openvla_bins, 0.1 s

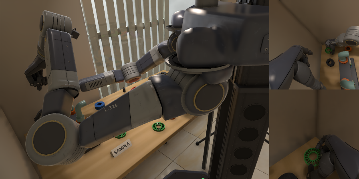R -430 188 817, -11 99 -13, -94 -7 32, 32, tips 15 14 111, 15 78 111, 6 44 64, -10 42 57, -22 41 52. L -293 -2 606, 9 88 47, 94 8 -34, 72, tips 15 12 123, 16 -105 124, 6 -44 74, -10 -40 66, -21 -39 60. Base. Camera 534, -9 -88 -46

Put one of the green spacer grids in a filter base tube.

131 114 122 128 128 128 45 128 128 128 128 128 128 128 128 128 128 128 128 128 129 127 128 128 128 128 128 128 190 128 128 128 128 128 128 128 128 128 128 128 128 128 128 128 128 128 128
